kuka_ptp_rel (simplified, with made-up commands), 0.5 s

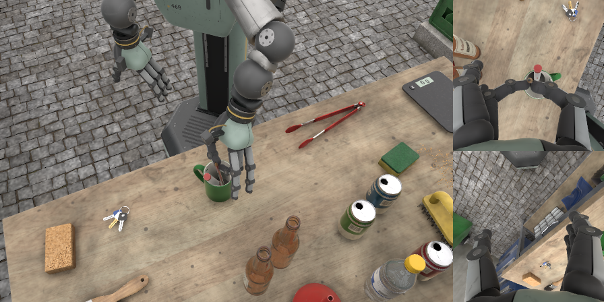R joints 138 8 -113 95 -71 46 85, 485 -3 155, 0 0 -100, 0 100 0, 126, tips 0 -75 145, 23 74 147, 0 74 147, -23 74 147. L joints 136 -17 126 86 71 19 -94, 666 301 167, 40 -16 -90, -50 -87 -7, 1, tips 0 13 129, 23 -80 144, 0 -6 132, -23 -81 144. Torso joints 583. Camera 1059 465 880, -52 -19 -83, -35 94 0

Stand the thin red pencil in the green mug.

L: PTP_REL {A1 -1.44, A2 -0.68, A3 -0.31, A4 2.08, A5 -0.74, A6 -2.21, A7 -1.79}
L: GRIP(0.0)
